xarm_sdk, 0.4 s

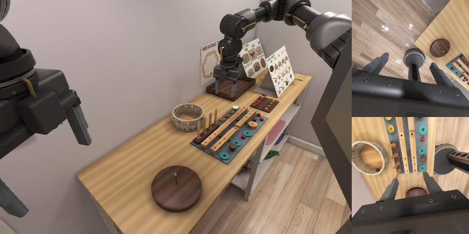R 389 -469 1115, 0 1 -100, -94 35 0, 65. L 587 236 1352, 0 0 -100, 0 -100 0, 110. Camera 367 357 1552, 25 -78 -58, -96 -28 -5
right.set_servo_cartesian([388.6, -469.0, 1114.9, 180.0, 0.3, -110.3])
right.set_gripper_position(503)
left.set_servo_cartesian([587.4, 235.8, 1351.9, 180.0, 0.0, 0.0])
left.set_gripper_position(850)

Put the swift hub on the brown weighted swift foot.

right.set_servo_cartesian([334.7, -518.4, 1044.3, 180.2, -0.1, -92.0])
left.set_servo_cartesian([587.5, 235.7, 1351.7, 180.0, 0.0, 0.0])
